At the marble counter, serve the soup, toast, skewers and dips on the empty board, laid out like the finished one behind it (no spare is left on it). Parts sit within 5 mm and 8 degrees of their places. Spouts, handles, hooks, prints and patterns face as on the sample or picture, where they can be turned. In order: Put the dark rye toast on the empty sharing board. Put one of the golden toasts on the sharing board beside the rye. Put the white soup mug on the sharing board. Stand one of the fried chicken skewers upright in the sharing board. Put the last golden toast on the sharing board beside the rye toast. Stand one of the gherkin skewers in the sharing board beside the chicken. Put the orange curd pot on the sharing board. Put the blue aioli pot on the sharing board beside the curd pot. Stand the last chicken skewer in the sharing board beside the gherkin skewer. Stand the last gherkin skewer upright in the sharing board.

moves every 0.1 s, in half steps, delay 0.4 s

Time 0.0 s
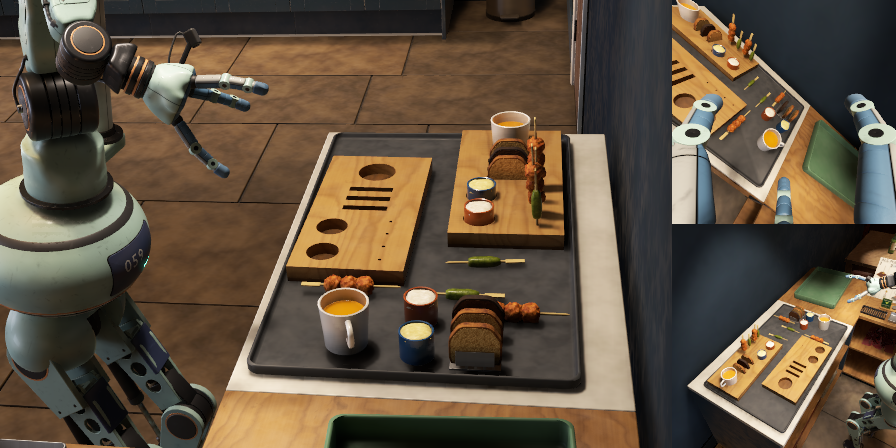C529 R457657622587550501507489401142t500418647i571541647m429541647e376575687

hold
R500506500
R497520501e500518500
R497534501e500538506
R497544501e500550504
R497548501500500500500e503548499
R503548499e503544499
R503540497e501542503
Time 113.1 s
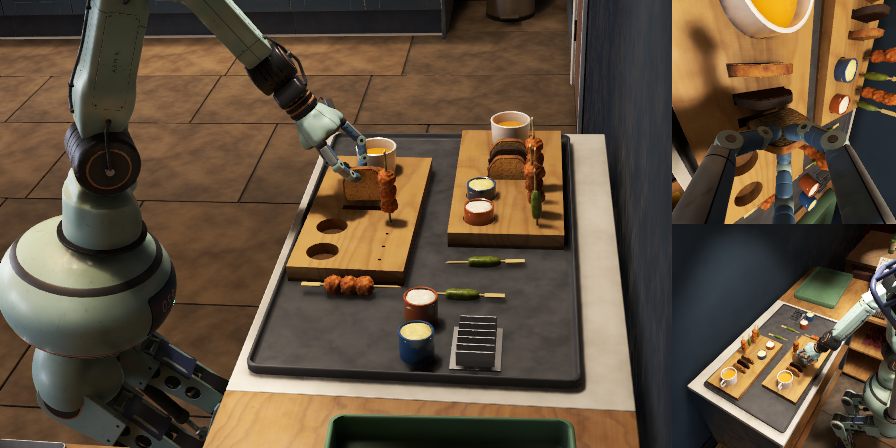C529 R499724705558581490558450436011t500488645i509504644m485509647e413606684

R502502501497504503500
R501506503493508506500
R500512504493508506500
R499516502495506502500
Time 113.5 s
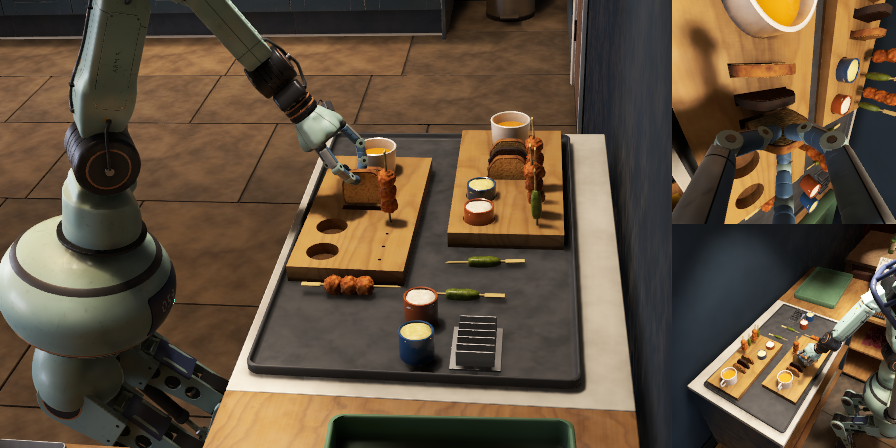C529 R499724705558581490558450436011t500488645i509504645m485509647e413606684

R500518500
R500520500
R500518500
R500518500
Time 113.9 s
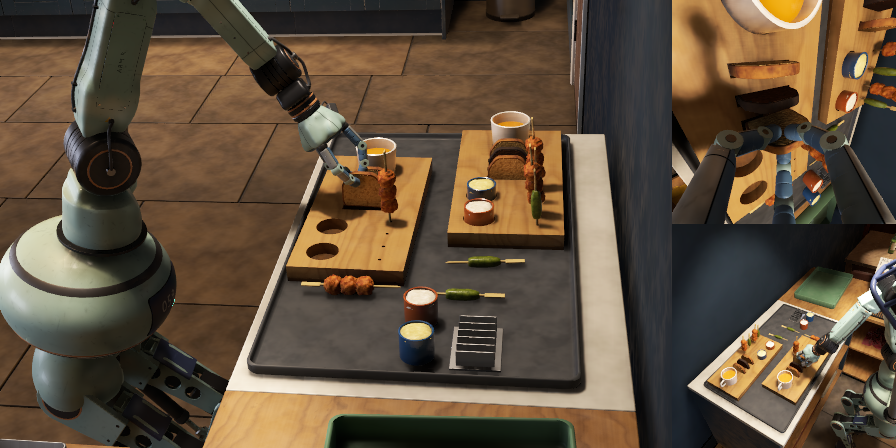C529 R499727705555582483556449435011t500488645i509504645m485509647e417608687

R500518500
R500516500
hold
hold
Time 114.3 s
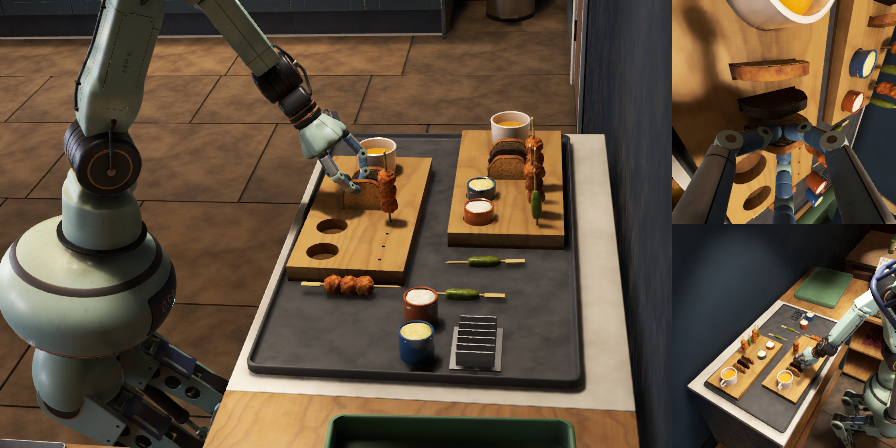C529 R499731705555582482556449435011t500488645i509504645m485509647e420609688

hold
Rt500502499i497501499m506496497
Rt500499500i499500500m501500500
Rt500498500i502501500m498501500
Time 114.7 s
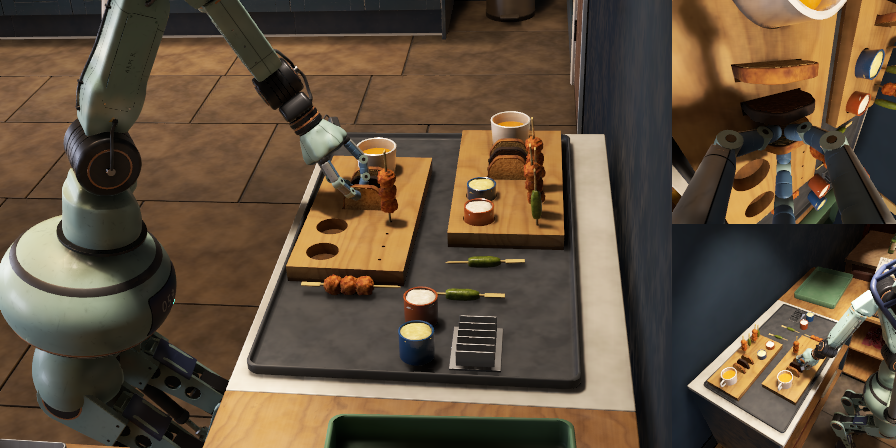C529 R499732705555582483556449435011t500488645i509504645m485509647e422610689

Rt500496500i504502500m497502500
Rt500493500i508506500m496503499
Rt500492501i509507501m496502499
Rt500495501i506505501m499501499
Ri503503501
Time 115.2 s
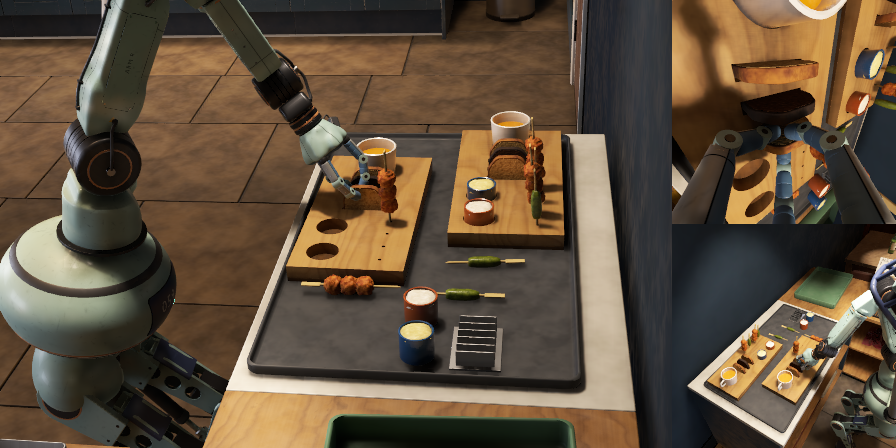C529 R499732705555582483556449435014t500486645i510504645m483510648e422610689

Rm501499500
Rm501499500
hold
hold
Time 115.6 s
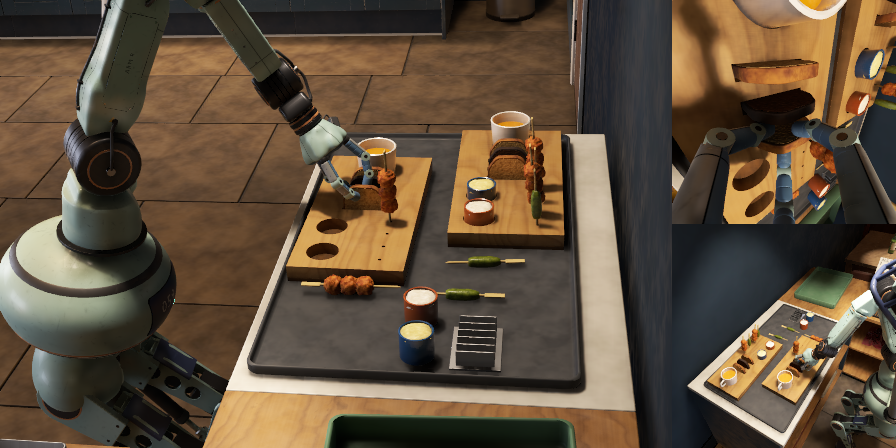C529 R499732705555582483556449435028t500479646i518510646m480512647e422610689

R497486501
R493470501
R490460503
R490460503
R495474502
hold
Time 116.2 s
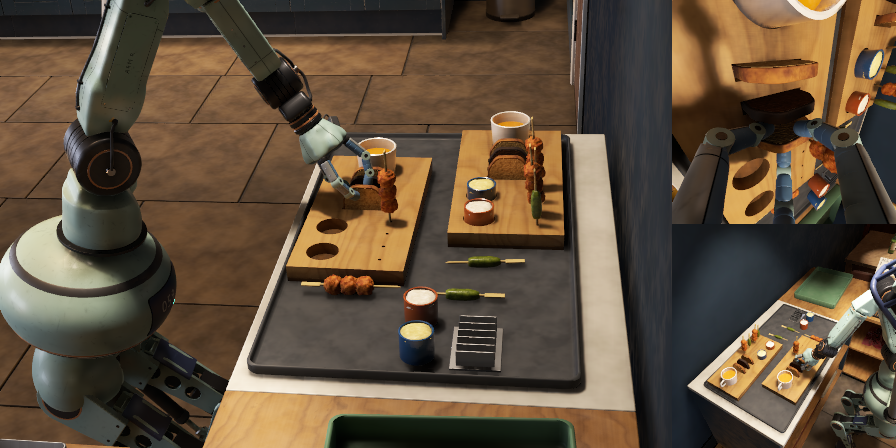C529 R498729705555582483556449435027t500479646i518511646m481511647e419609688

hold
hold
R503476499501502503500t500494501i505503501m496503500
R503448497501506503500
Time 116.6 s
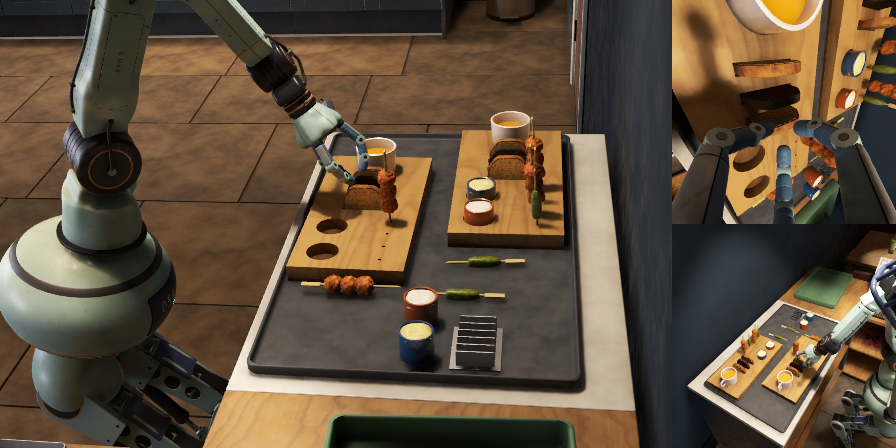C529 R497723705555582483556449435027t500479646i518511646m481511647e414607686

R506422490503510503500t500495500
R510408485506512507500i502501500m498501500
R516406476510516508500
R525410465510518508500
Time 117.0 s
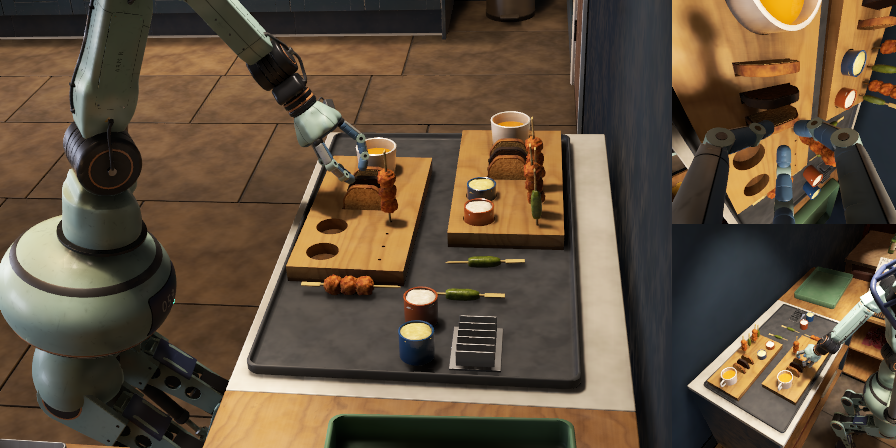C529 R497720705554583482556450434031t500476647i520512647m479512647e410606684

R535428445509520510500
R544448427511522511500
R551468417511524511500
R552482413511524511500
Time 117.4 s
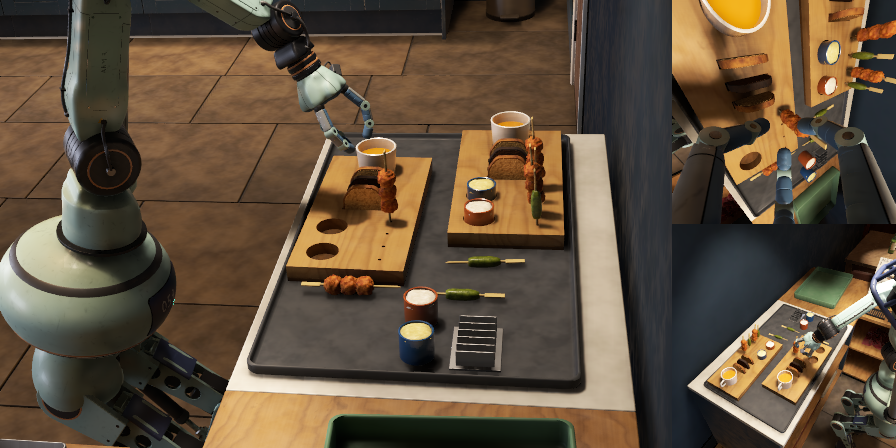C529 R500700701548586482551456426038t500473646i523513647m477514647e401604679

R555490412511526511500
R555496412511526511500
R553500411511526511500
R554504409511526511500
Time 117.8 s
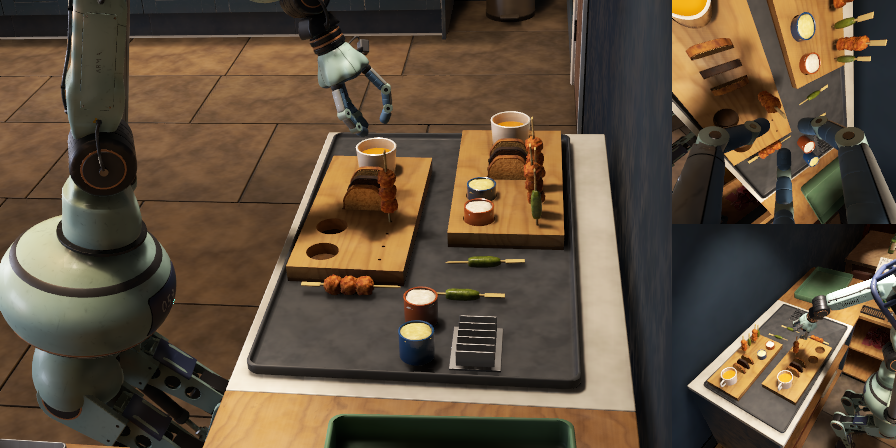C529 R509690684537591482541466415038t500473646i523513647m477514647e407605681

R553510411511526511500
R552520413511526511500
R548536418511524511500
R543554425509524510500
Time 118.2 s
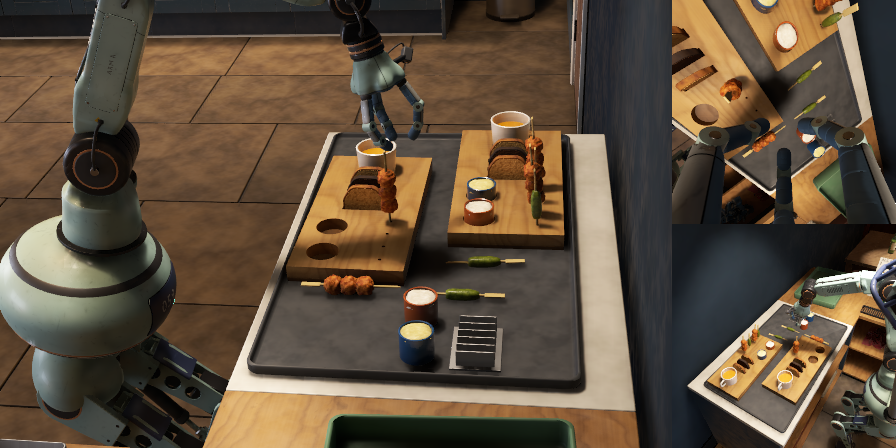C529 R521689665525596485526478406038t500473646i523513647m477514647e423610678

R535572441509522510500
R525586458509522510500
R517596474508520507500
R509602482508518507500
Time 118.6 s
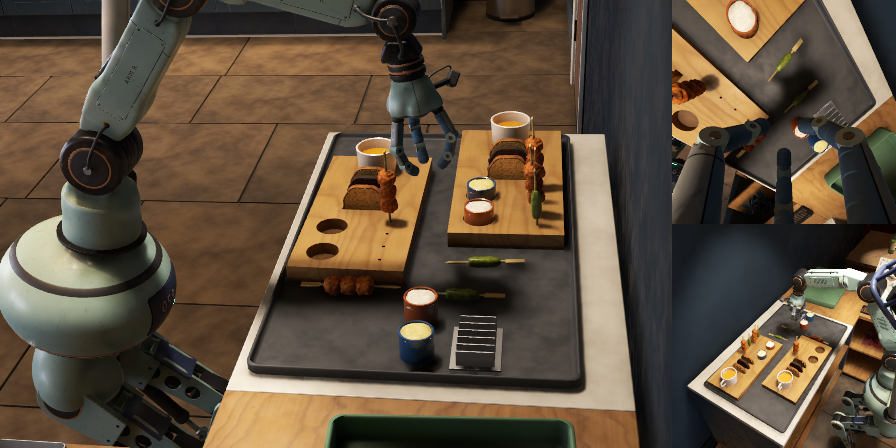C529 R532695646514599490509489401038t500473646i523513647m477514647e441622670

R508600486506516507500
R506594490505514504500
R503578493503508503500
R501554496502504501500
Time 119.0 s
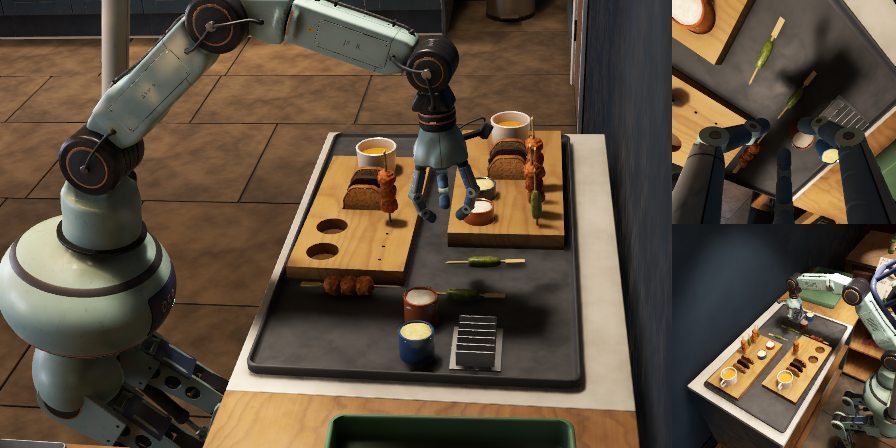C529 R536718637504600496491496400038t500473646i523513647m477514647e453634664

R500528500
hold
hold
hold
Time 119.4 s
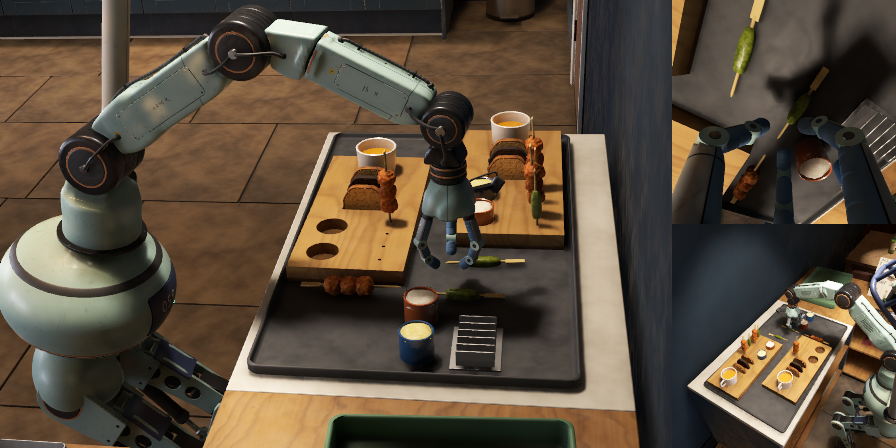C529 R538734635501600499485499401038t500473646i523513647m477514647e459643661

R501512498
R501526498
R501528498
R501522503
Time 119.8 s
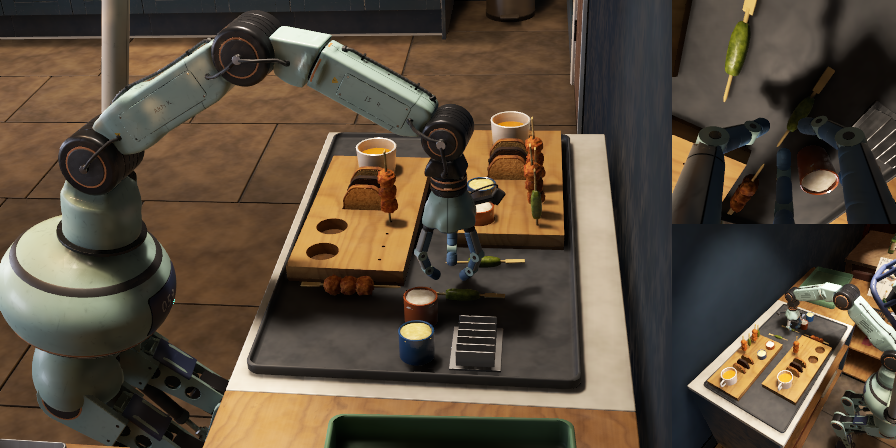C529 R538736635501600499484499401038t500473646i523513647m477514647e459643661

R501514509
R501506513
R501504518
R503502519
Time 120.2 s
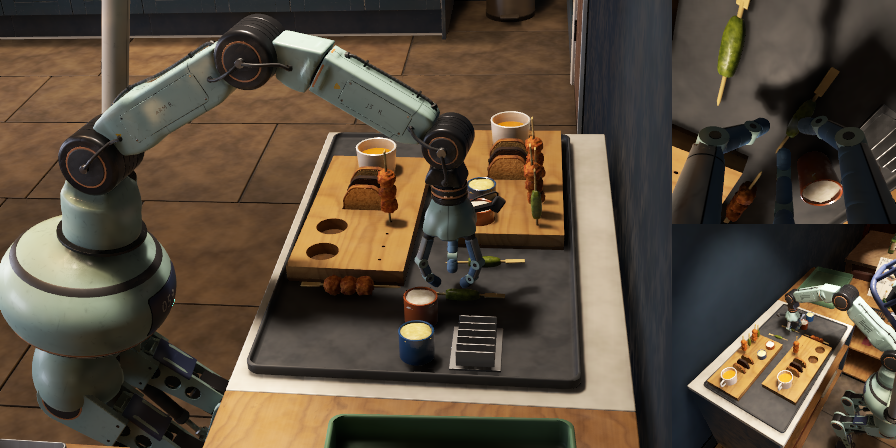C529 R538741635501600499484499401038t500473646i523513647m477514647e461645661

R505494509
R509488495i502499501
R518490477i501500500
R524496467
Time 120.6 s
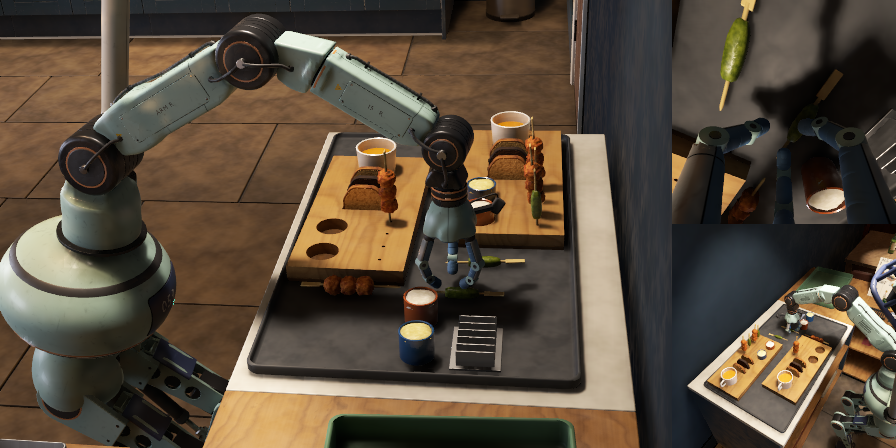C529 R538742638502600499484499401038t500473646i522514646m477514647e461645662

R526498467
R521500474
R512500486
R504500495
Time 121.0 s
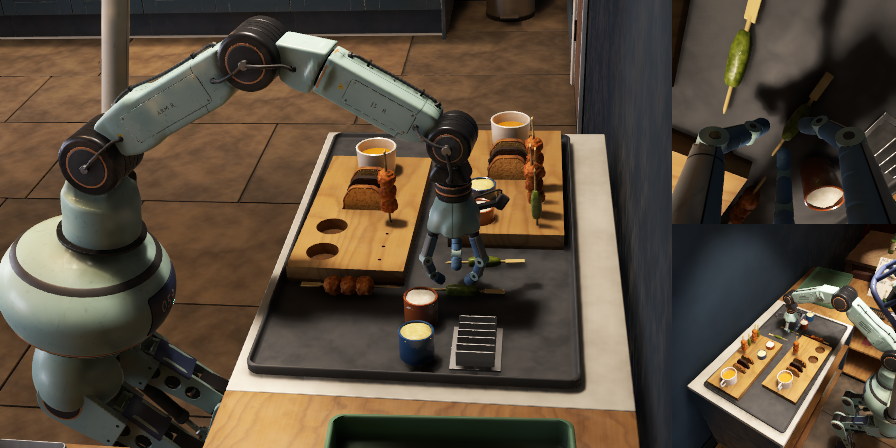C529 R542740635501600499484499401038t500473646i524513647m477514647e463649660

Ri499500500
hold
R498498499
R494490493
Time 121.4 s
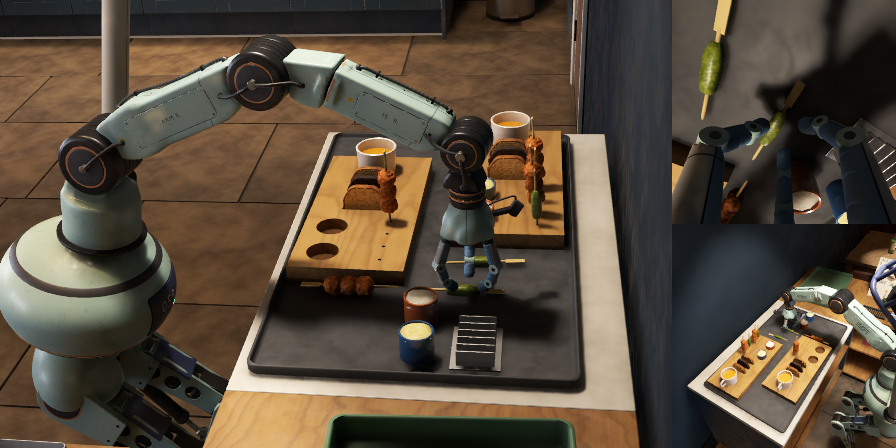C529 R545740631501600499484499401038t500473646i524513647m477514647e465653658

R490482487
R488482487
R489488489
R494494493
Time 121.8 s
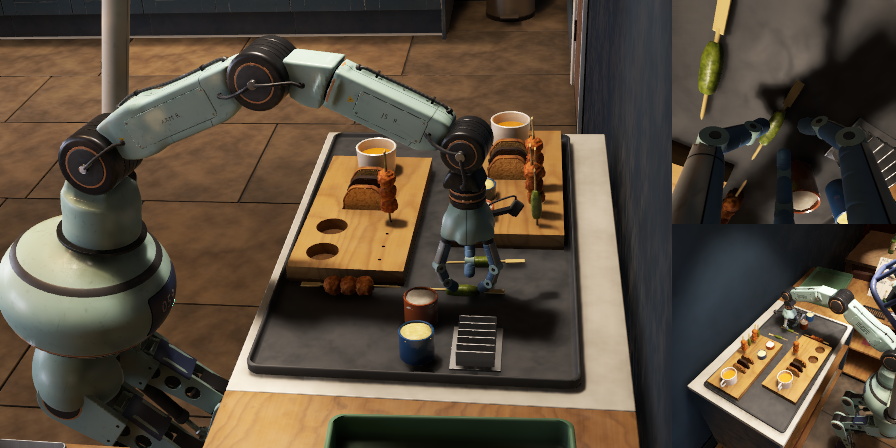C529 R544739630501600499484499401038t500473646i523513647m477514647e464652658

hold
hold
hold
R500508500502500501500
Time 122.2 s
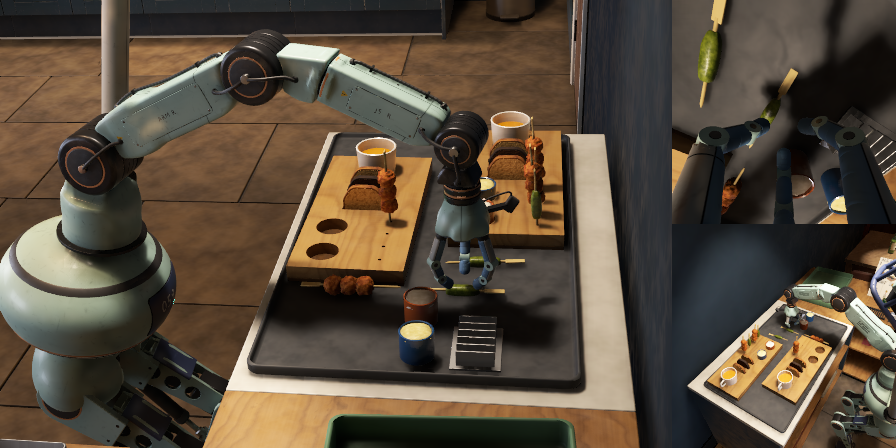C529 R542736628501600499484499401038t500473646i523513647m477514647e462650657

R501516498
R501522498
R500522500
R500518500
R499514502
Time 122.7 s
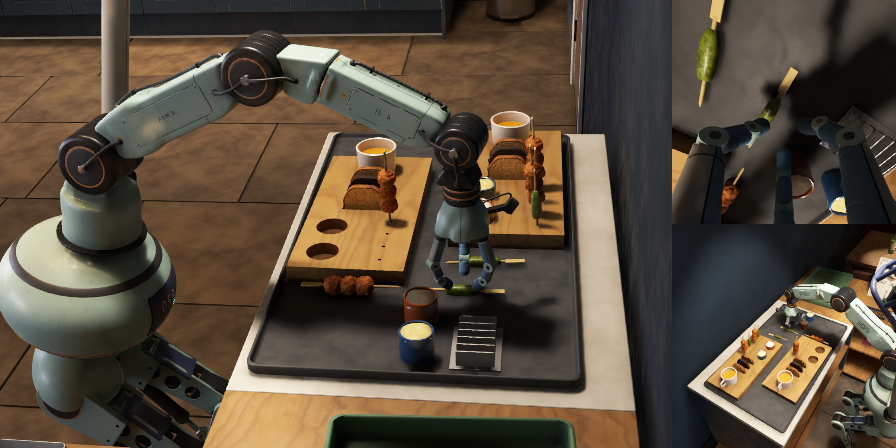C529 R542738628501600500484500401038t500473646i523513647m477514647e463651656

R501508507
R501504513
R502504516
R502500516
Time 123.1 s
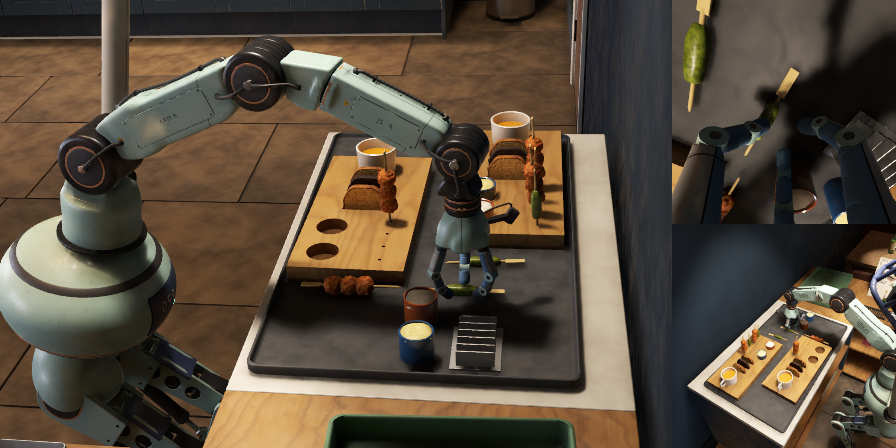C529 R542742628501600500484500401038t500474646i523513647m477514647e464652656

R504492512t500500501
R505486509
R511488511
R514494514
